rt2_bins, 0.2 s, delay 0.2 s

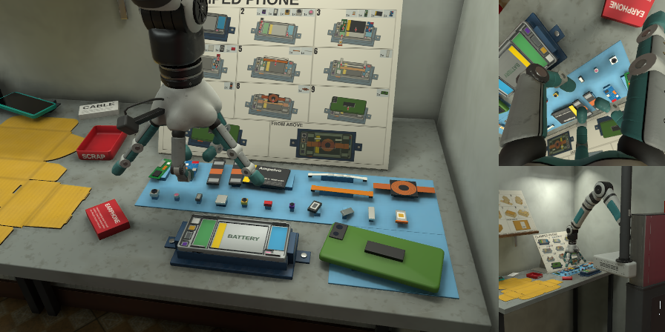R 582 66 72, 0 0 -100, 96 27 0, 42, tips 0 -28 134, 110 -36 131, 17 24 134, -17 24 134, -109 -35 133. Base. Camera 81 -281 485, 74 37 -57, 42 -91 -4

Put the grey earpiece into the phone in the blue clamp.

0 128 128 128 128 129 127 202 128 132 125 127 129 129 124 123 125 132 123 125 130 129 130 128 128 128
